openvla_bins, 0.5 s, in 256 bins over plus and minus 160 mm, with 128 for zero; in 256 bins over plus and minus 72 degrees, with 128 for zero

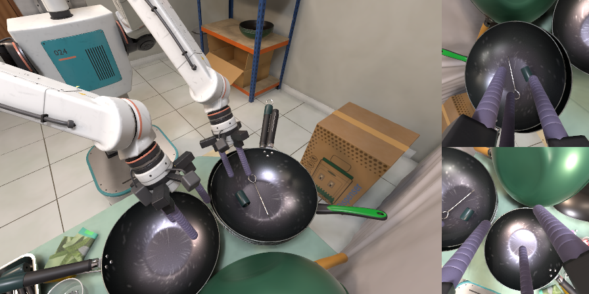R -67 154 444, 42 79 44, 23 38 -90, 88. L 59 67 577, 36 88 30, -93 35 7, 48. Camera 668, -1 -68 -73

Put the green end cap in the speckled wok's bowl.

128 128 128 128 128 128 193 119 95 108 128 128 128 105
